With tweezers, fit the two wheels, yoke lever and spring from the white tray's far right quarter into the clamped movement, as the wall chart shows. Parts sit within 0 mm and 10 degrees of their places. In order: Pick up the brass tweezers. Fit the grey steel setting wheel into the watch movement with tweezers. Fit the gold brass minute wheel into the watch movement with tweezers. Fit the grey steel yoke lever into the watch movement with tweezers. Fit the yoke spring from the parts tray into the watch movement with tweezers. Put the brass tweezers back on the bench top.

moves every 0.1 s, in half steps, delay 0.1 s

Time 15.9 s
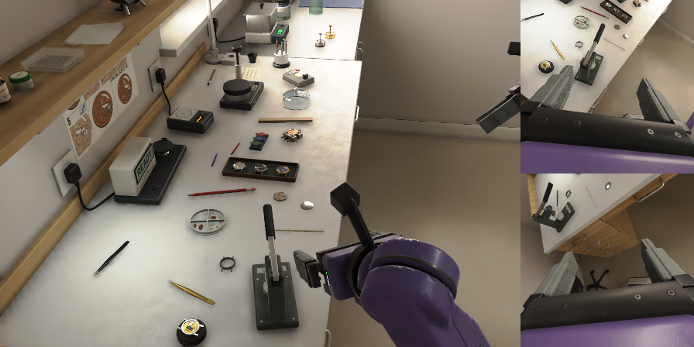C536 R609634472426567495533542585094e695656514 L521621371480557580596494528094e576645281

hold
R500496500 L500496500
R500488500e500488500 L500488500e500488500
R500474500e500476500 L500476500e500476500
R500460500e500460500 L500460500e500460500
R500446500e498448500 L500446500e500448502
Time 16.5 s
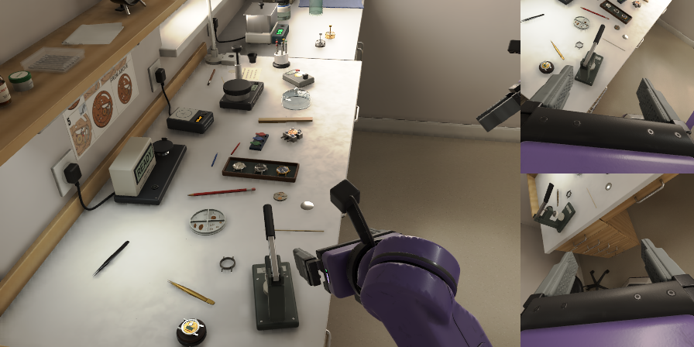C536 R608632472426567495533542585094e695653514 L521618371480557580596494528094e576643281

R500436500e494440500 L500434500e498440504
R500436500e494440500 L500436500e498440502
R500436500e496438500 L500436500e500438502
R500442500e500442500 L500442500e500442500
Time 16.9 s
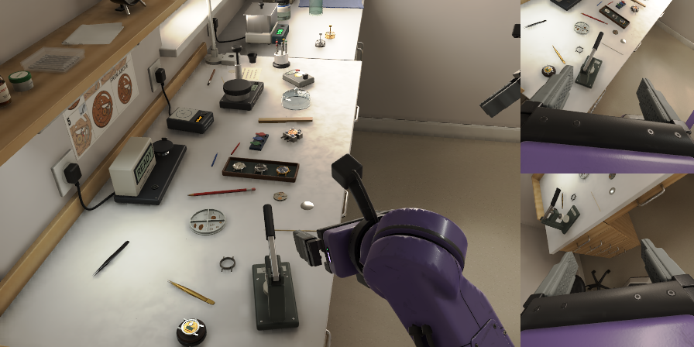C536 R609623472426567495533542585094e694644514 L521609371480556580596494528094e575633282

R500442500e500442500 L502442500e500442500
R502442500e500442500 L502440500e500442500
R500442500e502442500 L500442500e500442498
R500438500e500440500 L500438500e500438500
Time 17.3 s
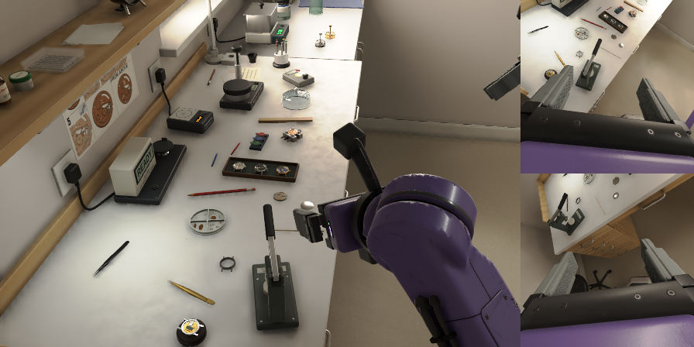C536 R609614472426567495533542585094e694635514 L521600371480557580596494528094e575624282

R500442500e502440500 L500442500e500440500
R500438500e500440500 L500438500e500440500
R500440500e500440500 L500440500e500440500
R500440500e500442500 L500442500e500442500
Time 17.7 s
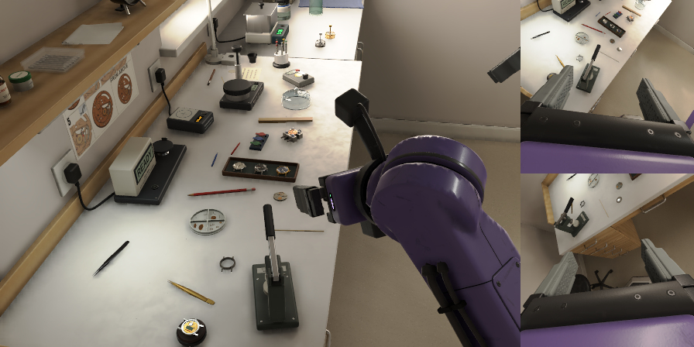C536 R609606472426567495533542585094e694628514 L521592371480557580596494528094e575618282

R500444500e500444500 L500446500e500444498
R500442500e500442500 L500442500e500442500
R500442500e500442500 L500440500e500442500
R500444500e502444500 L500442500e500442500
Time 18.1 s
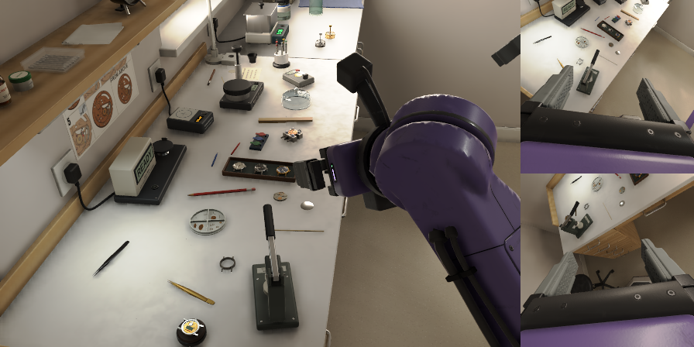C536 R608597472426567495533542585094e694619514 L521583371480557580596494528094e575609282

R500452500e506448500 L502450500e502448496
R500464500e508458500 L500464500e502458494
R500478500 L500478500
hold
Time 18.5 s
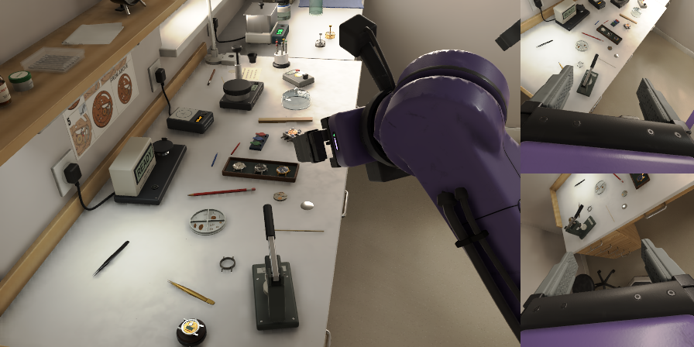C536 R608589472426567495533542585094e695610514 L521575371480557580596494528094e576599281

hold
hold
hold
R502498500
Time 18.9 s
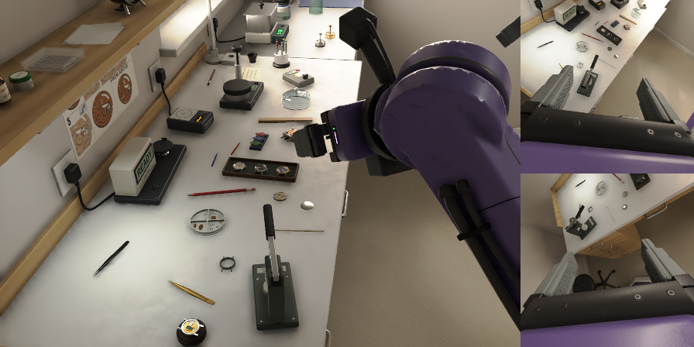C536 R608588472426567495533542585094e695609514 L521574371480557580596494528094e576599281

hold
hold
R492500498500498500500
R470506495500492500500 L500500500
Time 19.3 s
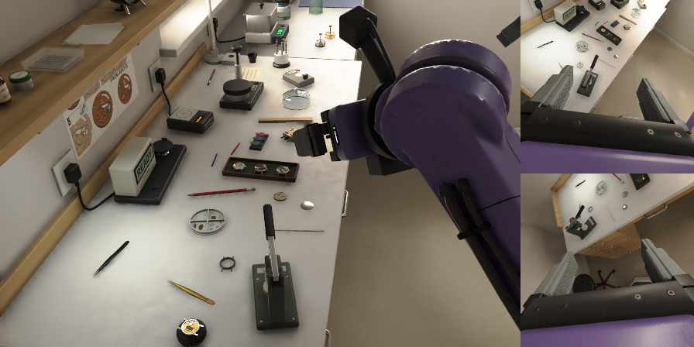C536 R609588472426567495533542585094e695609514 L521574371480556580596494528094e576599281

R437516487498482498500
R399530476494472498500
R364548463490462498500
R334570451484456501500
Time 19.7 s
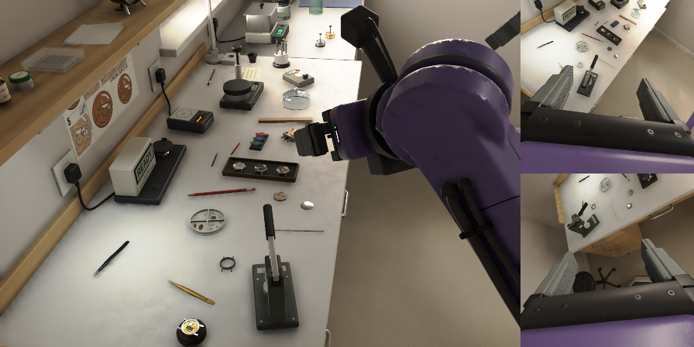C536 R599590470428568487525543587094e689607515 L522574371480556580596494528094e576599281

R315594437478454501500e396494512
R309620426472456503500e386504509
R314642417468462505500e382514503
R328660415466470507500e384530499
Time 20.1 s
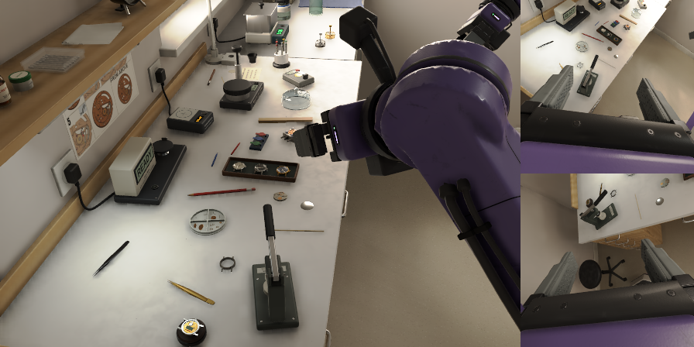C536 R572604461434565463504552585094e671607517 L521574371480557580596494528094e576599281

R350666416466478507500e392540494
R379660421468484507500e402548490
R407642432474490507500e421546489
R434614447480494507500e439540488
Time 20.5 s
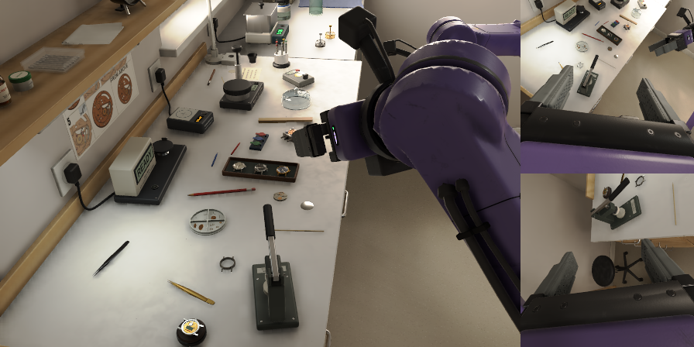C536 R549628448438556445492566575094e655613516 L521574371480557580596494528094e576599281

R458580464486498505500
R479546479
hold
hold
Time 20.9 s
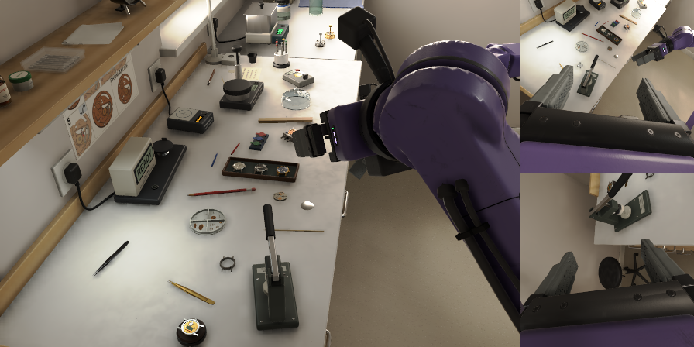C536 R542641442438551440490571570094e650616515 L521574371480557580596494528094e575599281

hold
hold
hold
L500502500500498498500
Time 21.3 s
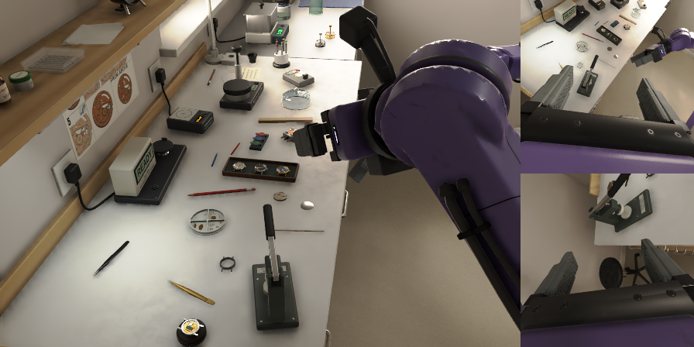C536 R542641442438550440490571570094e650616515 L521574371480557580596494528094e575599281

L500508498500494492500
L498518498497488484500
L496530494497482474500
L494542492495474464500
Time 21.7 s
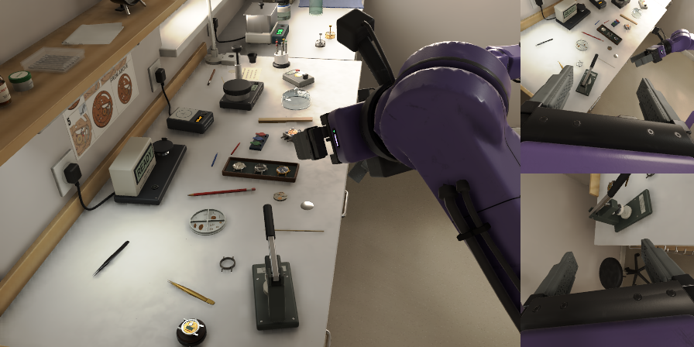C536 R542641442438550440490571570094e650616515 L521575370480557579595491530094e576599281

L492554490492464454500
L492564488492456444500
L491574484489446436500e494514498
L491584480489436430500e492518498
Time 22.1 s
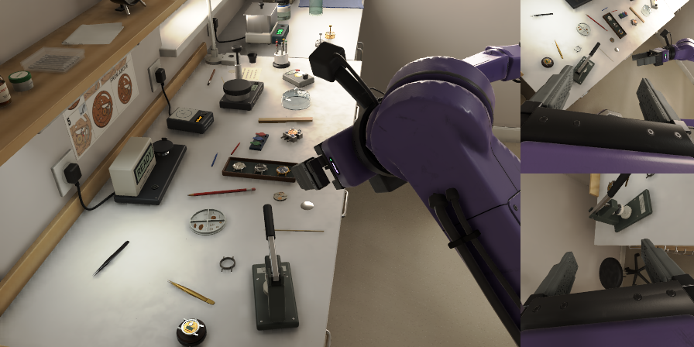C536 R542641442438550440490571570094e650616515 L520582369480564574585473546094e576600281

L493590476487426424500e492520498
L493596472487416422500e494518498
L497600470485408421500e494520498
L499600466483400421500
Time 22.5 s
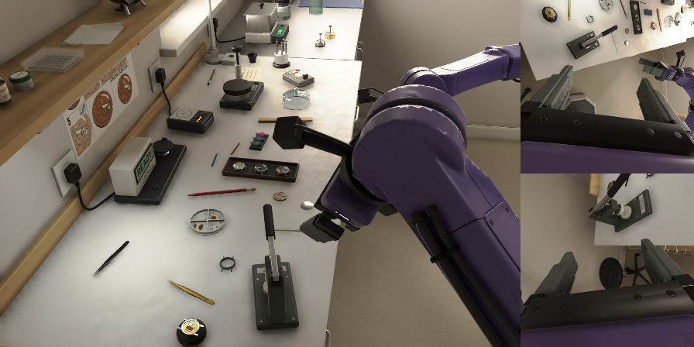C536 R542641442438550440490571570094e650616515 L519598365483577562540448576094e574604280

L502600462483392423500
L504600458481386427500
L506598458479380431500e498520496
L508594456479378437500e496520498
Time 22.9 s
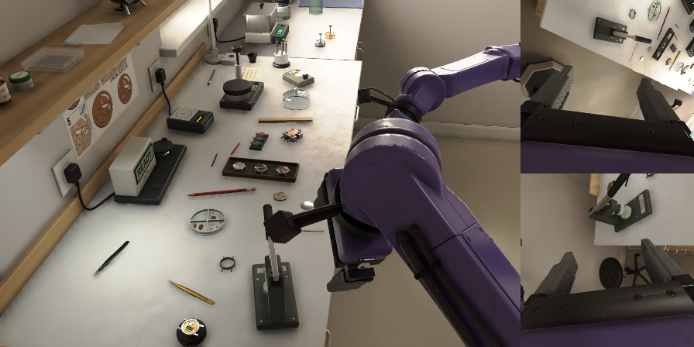C536 R542641442438550440490571570094e650616515 L519611361486587548481450585094e574606280

L512590455478376443500e496520498
L514584455478376449500e500518496
L516578457478378457500e500518496
L516572457478382463500e500520496
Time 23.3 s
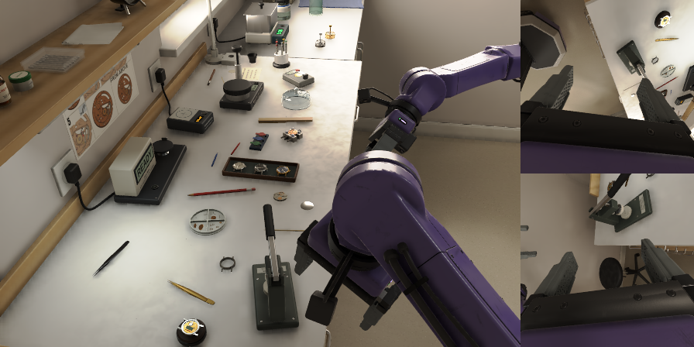C536 R542641442438550440490571570094e650616515 L520627353491596528416478549094e574610279

L518564461479388469500
L519558463479394475500
L517550467479404481500
L515544469481414485500
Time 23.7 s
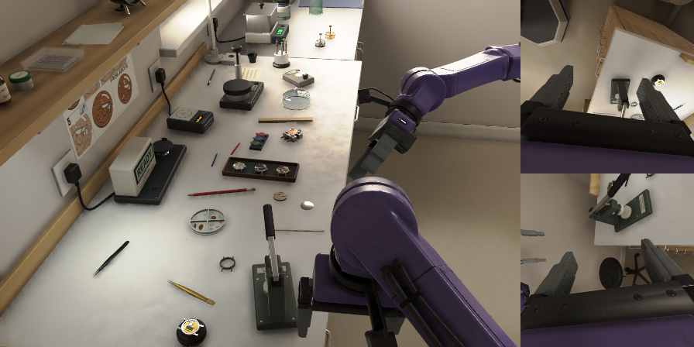C536 R542641442438550440490571570094e650616515 L523637347496599513400497494094e574612278

L515536473484426489500
L513530477486436491500
L511522484490450494500
L508516490492464496500
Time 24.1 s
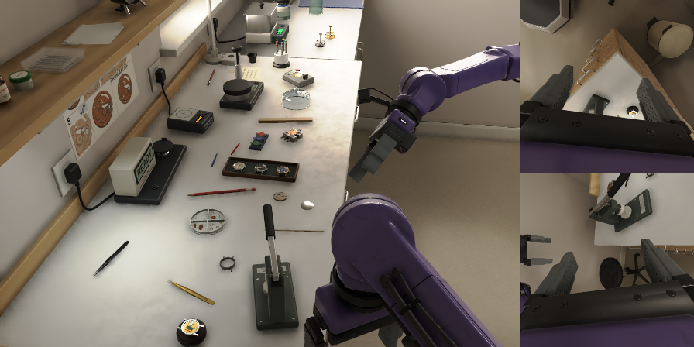C536 R542641442438550440490571570094e650616515 L525643343499600503410500456094e575613278

L506510494496478498500
hold
hold
hold
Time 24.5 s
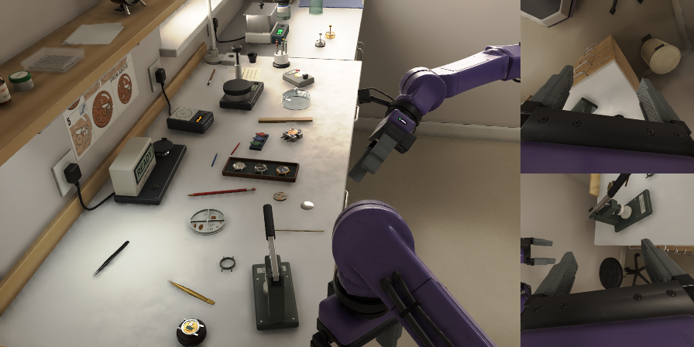C536 R542641442438550440490571570094e650616515 L526644342500600500417500445094e575613278

hold
hold
B500500495
B500500485
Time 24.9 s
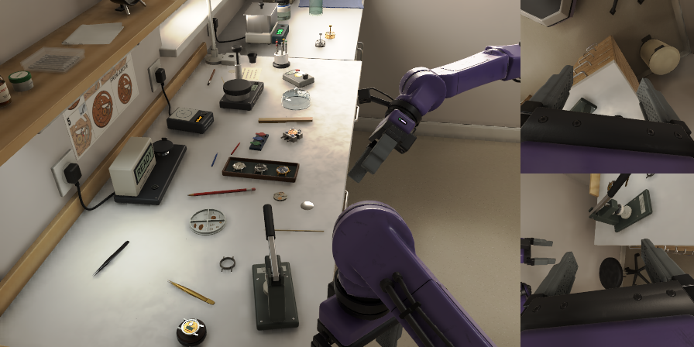C536 R542641442438550440490571570094e651616515 L526644342500600500417500445094e575614278

B500500472
R502500504 L500498504 B500500459
B500500448
B500500438
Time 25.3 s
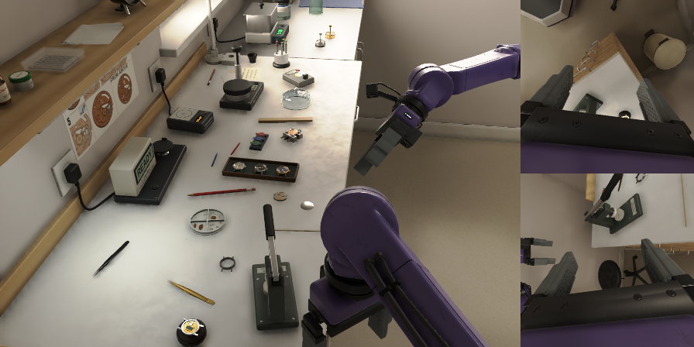C536 R546641450434550444495571570094e659616515 L523644351500600501413500450094e568614284

R502500504 L500500504 B500500430
B500500424
B500500420
B500500419
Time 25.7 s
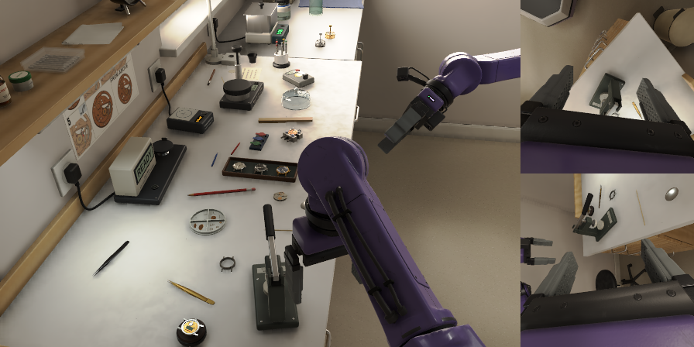C536 R562641472425550458508571570094e685616513 L520644379500600501405500468094e550613304

B500500419
B500500422
B500500426
B500500433
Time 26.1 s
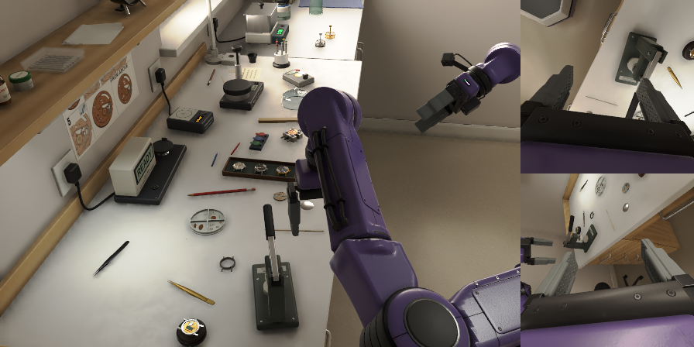C536 R588641495416550479526571565094e721616501 L524644416500600500400500493094e533613339

B500500442
B500500453
R498498498 B500500464
L498500496 B500500476
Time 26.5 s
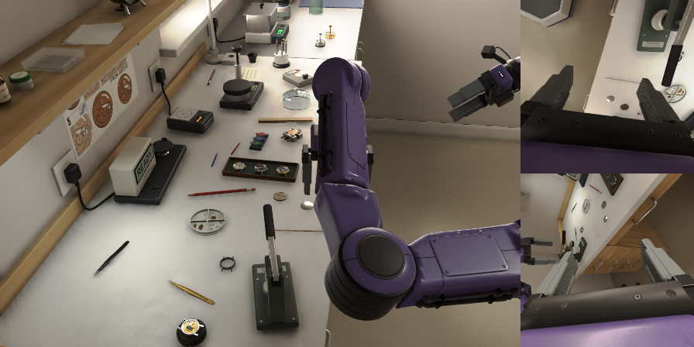C536 R607641505414550492536571561094e738616492 L531644437500600500400500509094e528613358

R496498498 B500500489
R496500498 L498500496 B503500498
L498500496 B509500501
B517500501
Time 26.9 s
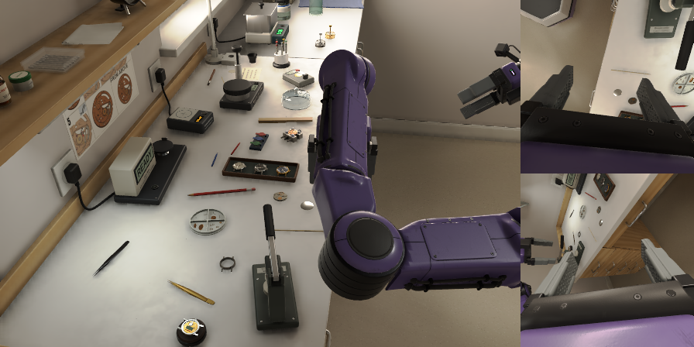C536 R610641507414550495538571560094e739616491 L532644441500600500401500512094e527613362

R498504504500500500500 B524500500
R498504506 L498502506498500500500 B531500500
B538500500
B544500500
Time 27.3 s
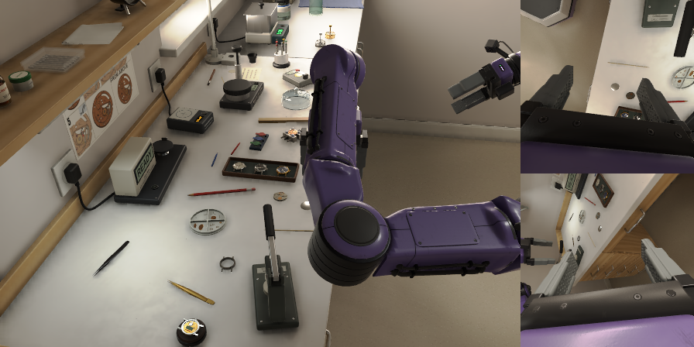C536 R606641516414550495538571560094e734616503 L528644451500600500401500512094e522613373

B550500500
B556500500
B561500499
B565500499
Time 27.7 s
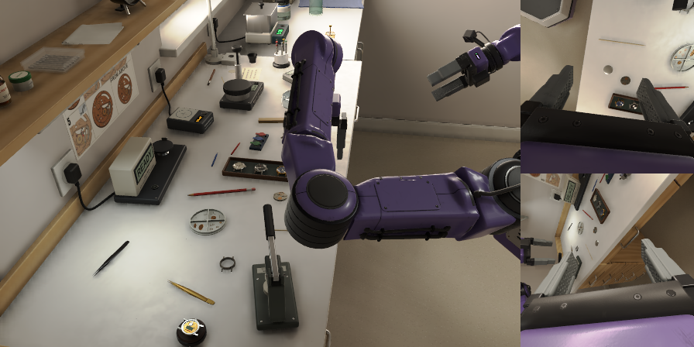C536 R597641536414550495538571560094e725616523 L519644470500600500401500512094e513613393

B569500499
B572500500
B574500500
B575500500
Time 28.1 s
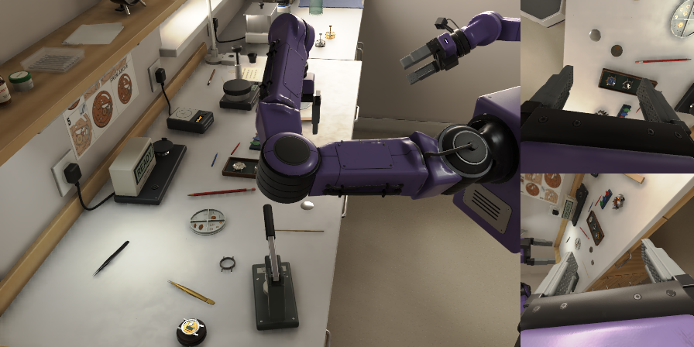C536 R587641559414550495538571560094e717616543 L510644493500600500401500513094e505613413

B576500499
B576500499
B576500499
B574500500
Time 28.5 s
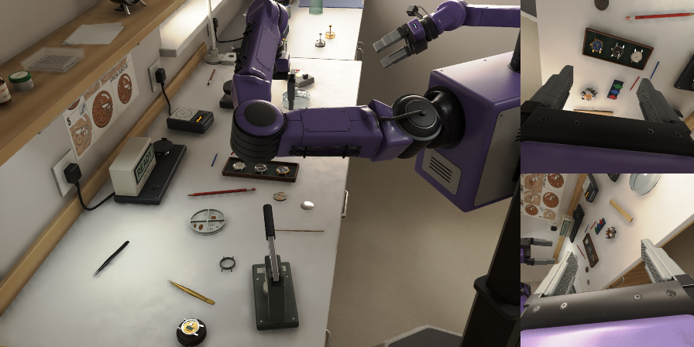C536 R574641592414550495538571560094e701616579 L496644526500600500401500513094e489613449

B572500500
B569500500
B566500499
B562500499
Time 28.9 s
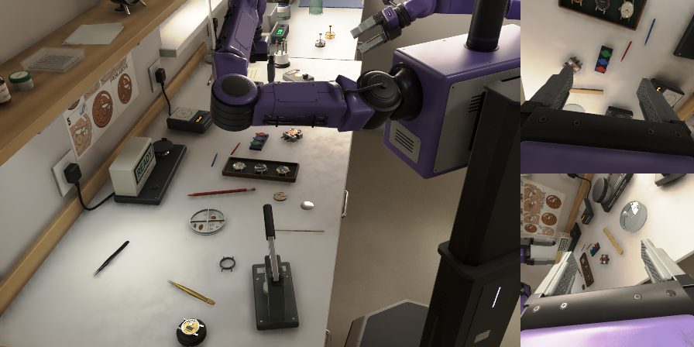C536 R562642619414550495538571559094e690616605 L484644553500600500401500513094e478613476

B557500499
B552500500
B546500500
B539500500
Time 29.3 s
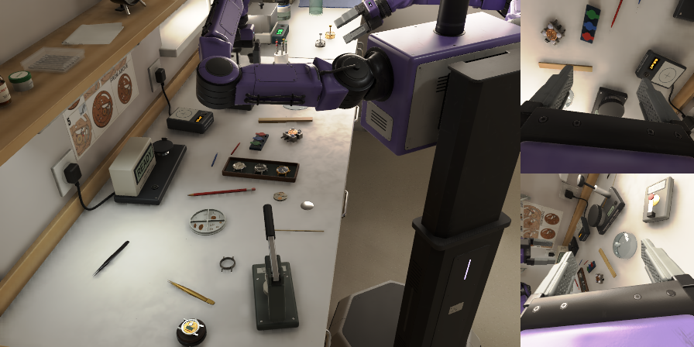C536 R554642638414550495538571559094e683616621 L476644573500600500401500513094e471613492

B532500500
B526500500
B519500500
B511500500
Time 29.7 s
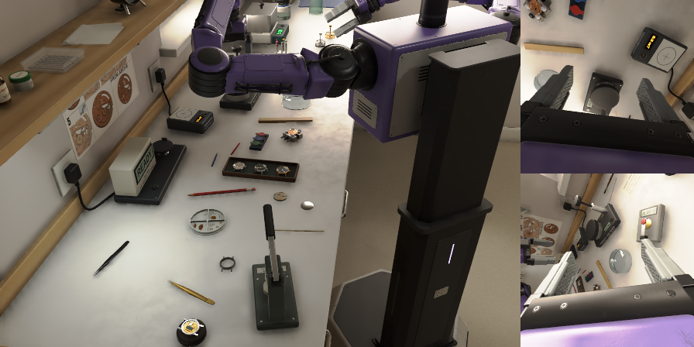C536 R549642651414550495538571559094e678616634 L470644586500600500401500513094e465613505

hold
B500500505
B500500514
B500500524
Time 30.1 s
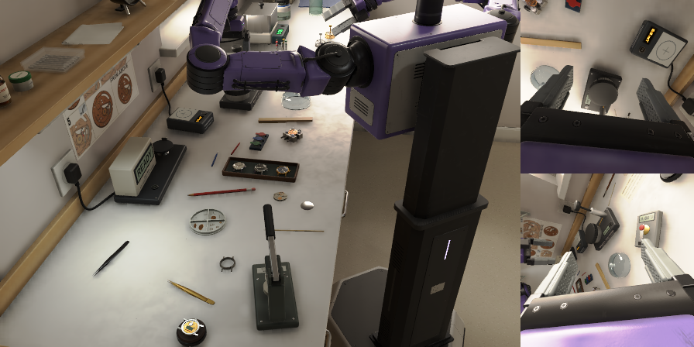C536 R547641653414550495537571560094e675616638 L469644587500600500401500512094e465613506

R496500500 B500500533
L496502500 B500500541
B500500549
B500500556
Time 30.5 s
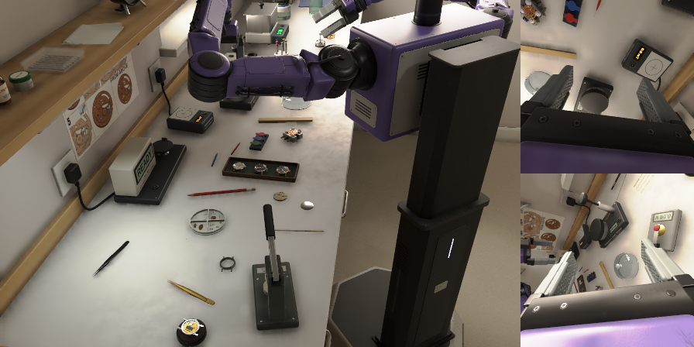C536 R537641648414550488532571563094e667616643 L465644577500600500400500504094e467613496

R500500498 L500500496 B500500563
R498500498 B500500569
B500500574
R498500498 L500500498 B500500579
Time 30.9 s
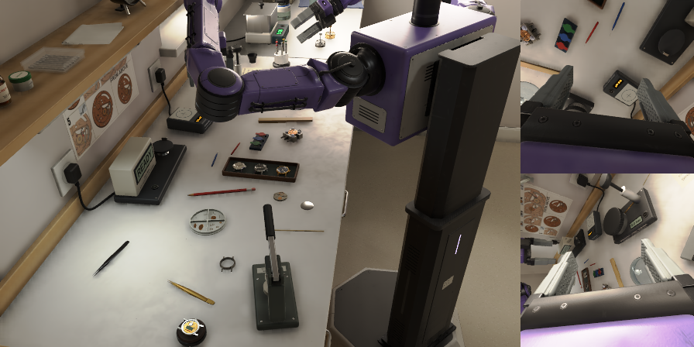C536 R514641633419550471519571568094e639616656 L458644548500600500401500484094e478614466

B500500582
B500500585
B500500586
B500500587
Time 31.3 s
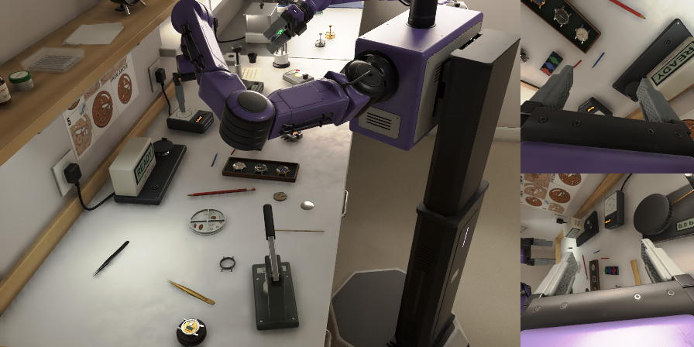C536 R492641610428550452503571570094e607616662 L458644514500600500408500461094e497614439

B500500587
B500500586
B500500583
B500500580
